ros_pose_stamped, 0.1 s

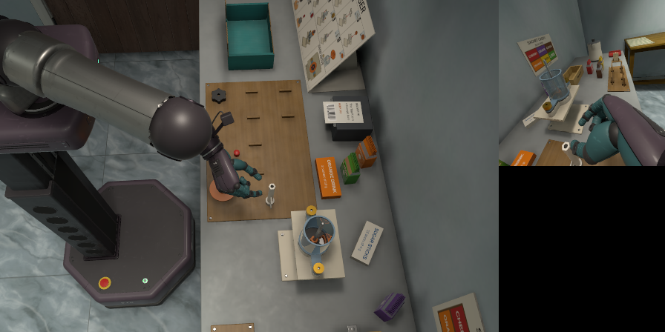R 499 -110 161, 76 -5 -65, -5 -100 1, 15, tips 15 26 125, 15 68 125, 7 44 75, -10 40 66, -22 39 60. Base. Camera 437 -541 1163, 4 43 -90, 100 -6 1
pose: {position: {x: 0.4995, y: -0.1100, z: 0.1606}, orientation: {x: 0.909, y: -0.023, z: 0.416, w: 0.015}}
gripper: {position: 0.0152}
thumb: {thumb_x: 0.0145, thumb_y: 0.0255, thumb_z: 0.1246}
index: {index_x: 0.0152, index_y: 0.0678, index_z: 0.1254}
middle: {middle_x: 0.0065, middle_y: 0.0436, middle_z: 0.0747}
ring: {ring_x: -0.0099, ring_y: 0.0403, ring_z: 0.0661}
little: {little_x: -0.0216, little_y: 0.0391, little_z: 0.0599}
base: {forward: 0.0000, left: 0.0000, turn_left: 0.000}

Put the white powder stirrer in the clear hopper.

pose: {position: {x: 0.4964, y: -0.0950, z: 0.1602}, orientation: {x: 0.905, y: -0.033, z: 0.423, w: 0.020}}
gripper: {position: 0.0156}
thumb: {thumb_x: 0.0146, thumb_y: 0.0253, thumb_z: 0.1246}
index: {index_x: 0.0150, index_y: 0.0681, index_z: 0.1254}
middle: {middle_x: 0.0064, middle_y: 0.0435, middle_z: 0.0747}
ring: {ring_x: -0.0099, ring_y: 0.0403, ring_z: 0.0665}
little: {little_x: -0.0214, little_y: 0.0391, little_z: 0.0600}
base: {forward: -0.0001, left: -0.0001, turn_left: 0.000}
